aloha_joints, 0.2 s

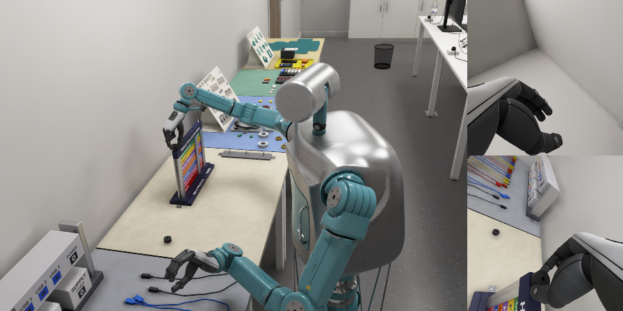R joints 62 67 -22 81 90 -87 -33, 522 -465 271, 1 -1 -100, 79 61 0, 11, tips 15 30 124, 15 66 124, 6 45 63. L joints 35 21 -57 100 94 98 -102, 542 236 221, 70 70 -17, -13 -12 -98, 32, tips 14 -23 125, 21 -70 125, 4 -70 125. Torso joints 264. Base. Camera 445 1057 1005, -9 -88 -47, -99 13 -6
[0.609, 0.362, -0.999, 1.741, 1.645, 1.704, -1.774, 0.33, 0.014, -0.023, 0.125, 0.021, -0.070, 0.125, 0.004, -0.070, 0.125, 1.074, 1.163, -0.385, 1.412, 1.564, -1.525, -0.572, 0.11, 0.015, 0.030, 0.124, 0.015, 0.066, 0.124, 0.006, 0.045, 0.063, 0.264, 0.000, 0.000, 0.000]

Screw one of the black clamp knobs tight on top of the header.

[0.609, 0.362, -0.999, 1.740, 1.645, 1.703, -1.773, 0.33, 0.014, -0.023, 0.125, 0.021, -0.070, 0.125, 0.005, -0.070, 0.125, 1.043, 1.180, -0.378, 1.449, 1.549, -1.489, -0.507, 0.00, 0.017, 0.047, 0.118, 0.018, 0.049, 0.119, 0.006, 0.045, 0.062, 0.264, 0.000, 0.000, 0.000]
